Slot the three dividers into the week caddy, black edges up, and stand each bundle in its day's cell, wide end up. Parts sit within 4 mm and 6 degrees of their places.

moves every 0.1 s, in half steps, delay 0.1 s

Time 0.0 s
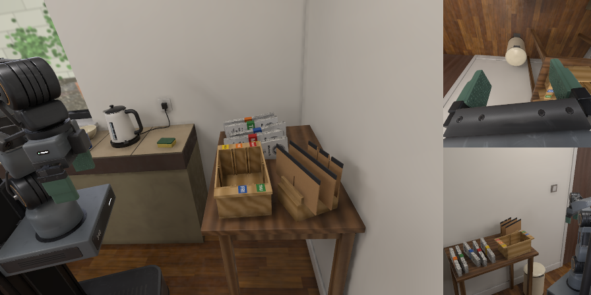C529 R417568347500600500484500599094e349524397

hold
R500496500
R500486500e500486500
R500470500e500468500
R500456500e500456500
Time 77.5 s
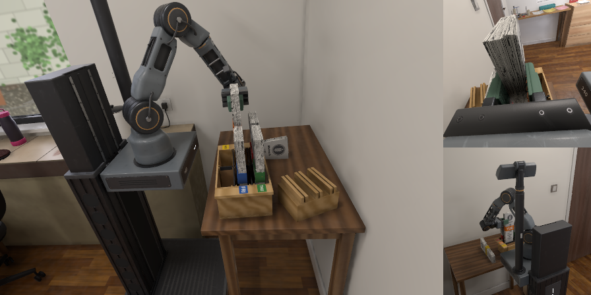C529 R502576445496504400400499504027e461505468

R501594506496500499500
R501584506496500501500
R499568506496500501500
R498538502
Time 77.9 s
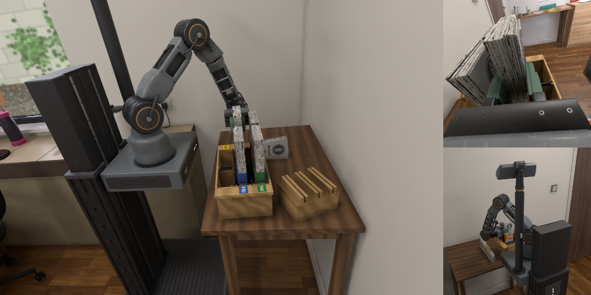C529 R502595446497501400400499503027e472518476

R500514500
hold
hold
hold
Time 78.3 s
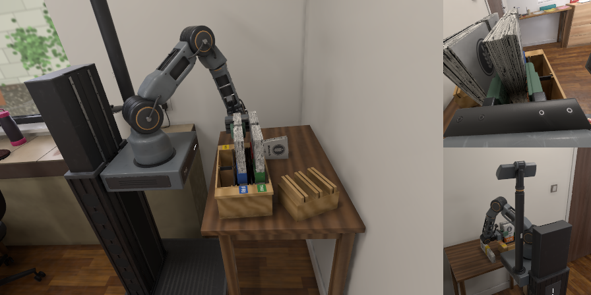C529 R501600446497499400400499504027e475522478

hold
hold
hold
hold
R500500500500500500513
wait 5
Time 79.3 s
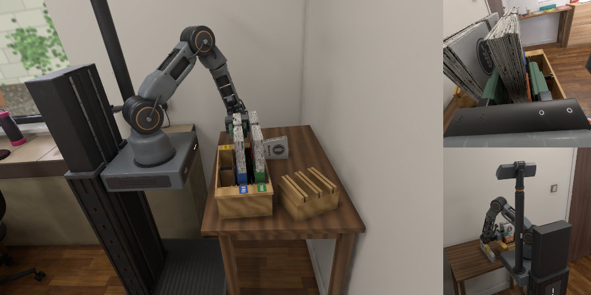C529 R501600446496499400400499504040e475522478

hold
hold
hold
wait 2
R501500533
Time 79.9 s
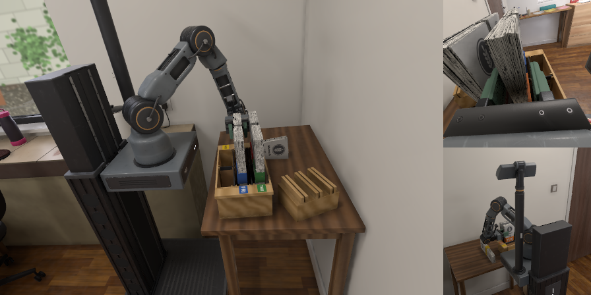C529 R501600446496499400400499504040e475522478

R503500565502498502504
R508500588512488510500
R513498589524478519500
R519494580532470528500
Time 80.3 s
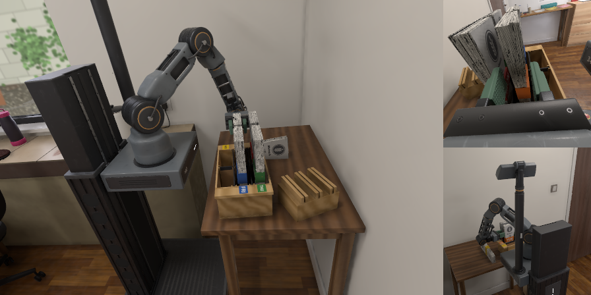C529 R502600458500503400400497500040e472523484

R524492568538464533500
R533488561540462537500
R540484553542460536500
R548482545542460534500
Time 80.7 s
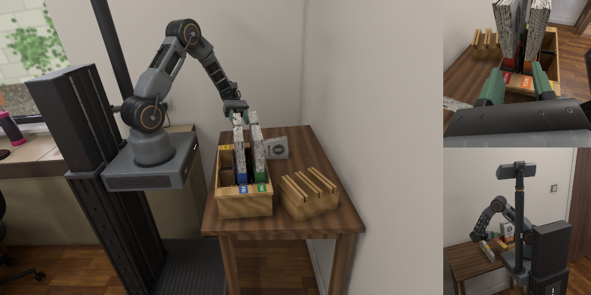C529 R507598473520530407406478473044e462515484

R554484536540462535500
R562492524540462535500
R564504513540460535500
R562520505540460535500
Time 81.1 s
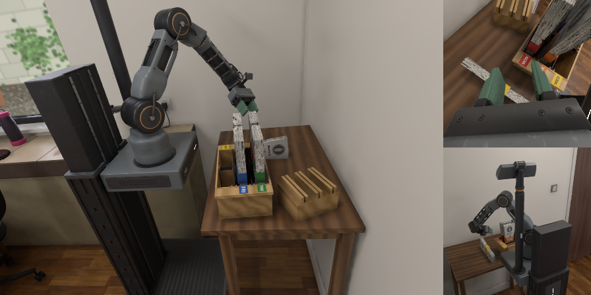C529 R518596481531562428425469441044e457506476

R555534501540460537500
R547546500540462535500
R537552502539464533500
R527554504537466531500
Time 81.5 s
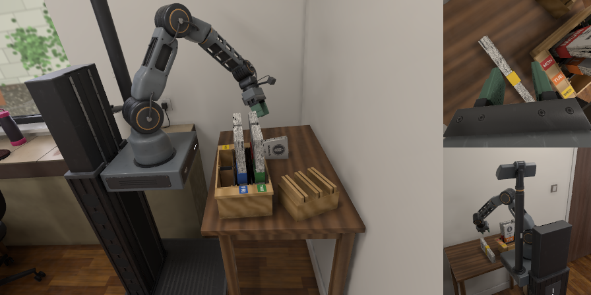C529 R530602482528586458453474416044e460505468

R521554504535466530500
R517552505532468526500
R515552505530472524500
R513558505523478520500
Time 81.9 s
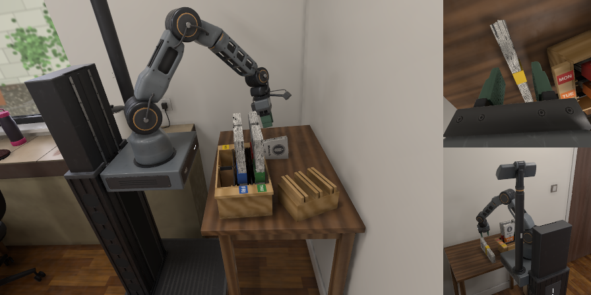C529 R535613482515598486478490403044e468509464

R511558506515484513500
R507536505508492507500
R502512502
hold
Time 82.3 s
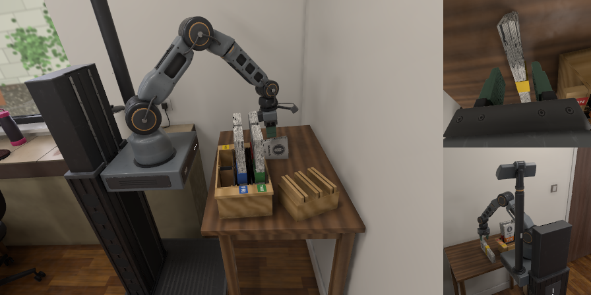C529 R538624484506600499490500400044e476515463

hold
hold
R498530500500498500500
R498558500500498500490
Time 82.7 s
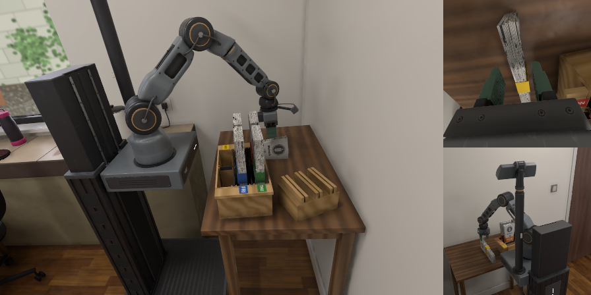C529 R538624483506600499491500400044e476515463

R498572500
R500562502
R498538500
hold
